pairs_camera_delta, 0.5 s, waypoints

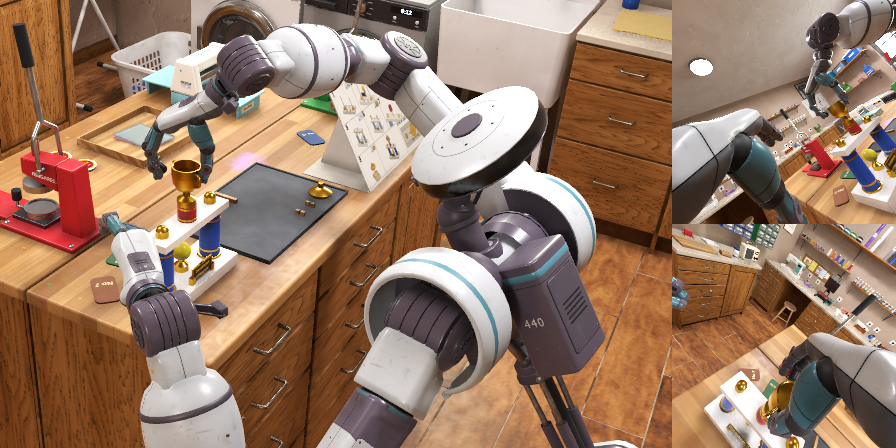R -298 -102 1735, -8 85 51, -98 -15 10, 64, tips 22 15 153, 34 99 155, 9 100 154. L -354 74 1517, -43 21 88, 27 96 -10, 119, tips 21 14 152, 30 -130 154, 6 -130 154. Base. Camera 1081, 8 -86 -51

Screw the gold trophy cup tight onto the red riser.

R: position x=+7 y=-3 z=+3 rotation rx=+1.3 ry=-16.9 rz=-10.0 grip=-38 thumb thumb_x=+1 thumb_y=+17 thumb_z=-3 index index_x=+0 index_y=-9 index_z=-2 middle middle_x=-1 middle_y=-10 middle_z=-2 | L: position x=+0 y=+0 z=+0 index index_x=+0 index_y=+0 index_z=+0 middle middle_x=+0 middle_y=+0 middle_z=+0 | base forward=+0 left=+0 turn_left=+0.0
